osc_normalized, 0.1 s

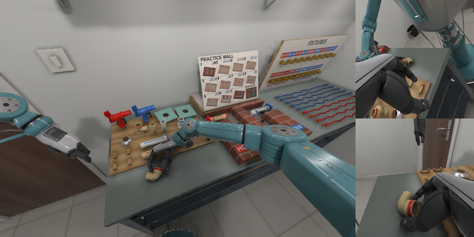R 367 80 22, -66 17 -73, 19 98 6, 28, tips 15 17 125, 15 76 126, 7 43 74. L 363 341 123, 0 1 -100, 20 98 1, 29, tips 15 -17 124, 15 -77 125, 6 -44 74. Base. Head 0 43. Camera 154 0 510, 73 0 -68, 0 -100 0

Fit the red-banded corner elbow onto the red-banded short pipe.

[0.000, 0.000, 0.000, 0.000, 0.000, 0.000, 0.59, 0.000, 0.013, 0.000, 0.000, -0.019, 0.000, 0.000, 0.000, 0.000, 0.000, 0.000, 0.000, 0.000, 0.000, 0.000, 0.41, 0.000, 0.000, 0.000, 0.000, 0.000, 0.000, 0.000, 0.000, 0.000, 0.000, 0.000, 0.000, 0.000, 0.000]
